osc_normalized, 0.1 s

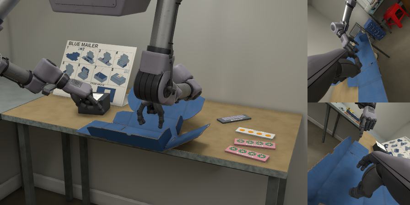R 244 -44 871, 0 0 -100, 7 100 0, 64, tips 15 8 124, 24 87 126, 5 86 125, -11 40 66, -27 37 60. L 180 199 899, 34 -11 -93, -23 95 -20, 0, tips 33 -78 95, 26 -110 121, 5 -41 64, -11 -37 59, -27 -36 55. Base. Camera -983 -657 1415, 85 42 -32, 44 -90 1

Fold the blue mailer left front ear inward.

[0.000, 0.000, -0.079, 0.000, 0.000, 0.000, -0.35, 0.000, 0.000, 0.000, 0.000, 0.000, 0.000, 0.000, 0.000, 0.000, 0.000, 0.000, 0.000, 0.000, 0.000, 0.000, -0.117, 0.031, -0.037, 0.025, -0.019, 0.039, 1.00, 0.000, 0.000, 0.000, 0.000, 0.000, 0.000, 0.000, 0.000, 0.000, 0.000, 0.000, 0.000, 0.000, 0.000, 0.000, 0.000, 0.000, 0.000]
